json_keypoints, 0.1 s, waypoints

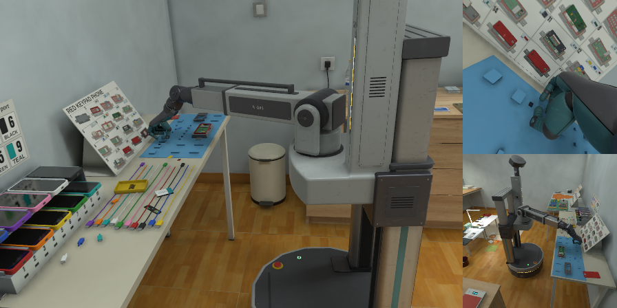R 682 -348 799, 0 -2 -100, 100 -8 0, 0, tips 18 34 104, 19 61 104, 6 37 87, -9 31 78, -18 33 70. Base. Camera 218 1200 1405, 9 -91 -40, -100 -7 -7
{"arm": {"points": [682.2, -345.8, 919.4, 672.0, -346.9, 799.4, 692.3, -348.6, 799.4], "thumb": [17.5, 33.6, 104.2], "index": [18.9, 61.4, 104.4], "middle": [6.5, 36.6, 87.1], "ring": [-8.6, 31.2, 78.3], "little": [-18.4, 32.5, 70.5]}, "base": [0.0, 0.0, 0.000]}

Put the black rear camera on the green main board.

{"arm": {"points": [682.4, -340.1, 906.7, 672.4, -340.1, 786.7, 692.3, -342.0, 786.7], "thumb": [17.6, 34.2, 103.3], "index": [18.9, 61.6, 104.4], "middle": [6.5, 36.7, 87.2], "ring": [-8.5, 30.9, 76.2], "little": [-18.0, 32.8, 70.4]}, "base": [0.4, -0.2, 0.000]}
